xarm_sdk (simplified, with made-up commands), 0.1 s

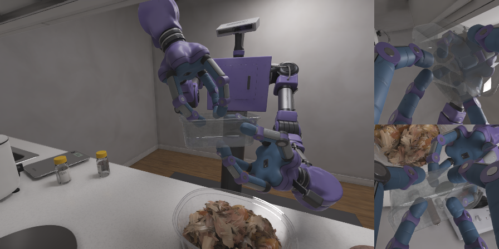R 763 -51 299, 14 48 -87, 36 79 49, 48, tips 0 -34 179, 34 0 178, 0 34 179, -34 0 178. L 789 -3 245, 31 -81 50, 53 58 61, 67, tips 0 66 178, 19 0 173, 1 -20 174, -62 -3 179. Camera 1155 16 380, -93 -28 -25, -29 96 -1
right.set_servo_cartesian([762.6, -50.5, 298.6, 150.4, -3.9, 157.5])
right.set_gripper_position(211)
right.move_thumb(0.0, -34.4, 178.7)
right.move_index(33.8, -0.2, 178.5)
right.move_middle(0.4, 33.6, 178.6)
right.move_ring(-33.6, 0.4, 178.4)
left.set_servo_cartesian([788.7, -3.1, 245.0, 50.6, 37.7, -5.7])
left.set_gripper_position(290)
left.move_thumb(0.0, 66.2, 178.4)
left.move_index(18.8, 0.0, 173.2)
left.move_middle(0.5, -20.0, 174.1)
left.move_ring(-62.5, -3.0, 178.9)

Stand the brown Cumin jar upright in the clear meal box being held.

right.set_servo_cartesian([764.1, -70.5, 325.5, 151.0, -3.5, 156.9])
right.set_gripper_position(261)
right.move_thumb(0.0, -40.0, 178.8)
right.move_index(40.2, -0.2, 178.7)
right.move_middle(0.4, 39.9, 178.8)
right.move_ring(-39.8, 0.4, 178.5)
left.set_servo_cartesian([788.5, -3.1, 245.5, 50.6, 37.7, -5.7])
left.set_gripper_position(225)
left.move_thumb(0.0, 57.2, 177.1)
left.move_index(19.3, 0.0, 173.3)
left.move_middle(-1.2, -19.1, 173.8)
left.move_ring(-48.2, 6.6, 176.5)
